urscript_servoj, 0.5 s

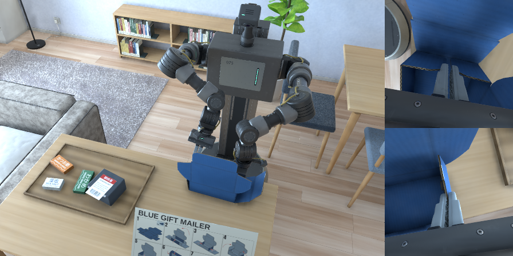R joints 116 4 -122 105 -69 -8 9, 574 -116 139, 46 -18 -87, -6 -98 18, 2. L joints 102 6 -116 74 -69 17 67, 593 95 69, 1 0 -100, 100 -5 1, 5. Torso joints 650. Base. Camera 1499 108 1227, -70 -18 -69, -26 96 1
servoj([2.0277, 0.0701, -2.1331, 1.8402, -1.2111, -0.1392, 0.1542]) # right
rq_move(249) # right
servoj([1.7732, 0.1036, -2.0200, 1.2992, -1.2027, 0.3014, 1.1627]) # left
rq_move(243) # left
set_torso([0.650])
set_base([0.000, 0.000, 0.0000])

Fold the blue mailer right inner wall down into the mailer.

servoj([2.0113, 0.2834, -2.1137, 1.9493, -1.0816, -0.2380, 0.0869]) # right
rq_move(205) # right
servoj([1.7551, 0.0928, -2.0317, 1.2777, -1.1948, 0.3017, 1.1464]) # left
rq_move(234) # left
set_torso([0.649])
set_base([0.000, 0.000, 0.0002])
